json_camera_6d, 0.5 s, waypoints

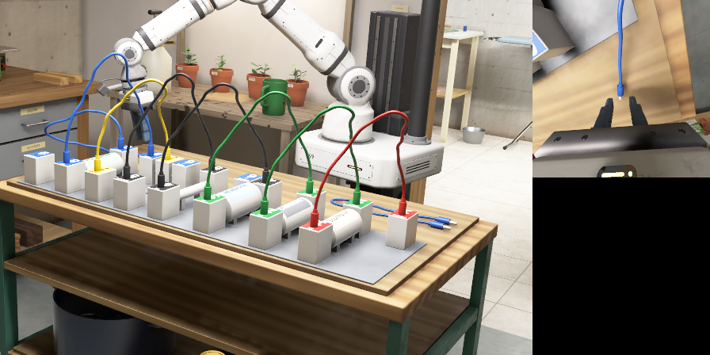R -327 -111 2070, 13 95 30, -60 -16 78, 28. Base. Camera 1424, 6 -96 -28
{"arm": {"position": [-0.327, -0.111, 2.070], "rotation": [-0.790, 0.280, -0.545, -0.599, -0.164, 0.784], "gripper": 0.028}, "base": [0.000, 0.000, 0.000]}

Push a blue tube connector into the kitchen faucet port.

{"arm": {"position": [-0.329, -0.062, 2.079], "rotation": [-0.837, 0.344, -0.424, -0.507, -0.201, 0.838], "gripper": 0.028}, "base": [0.000, 0.000, 0.000]}
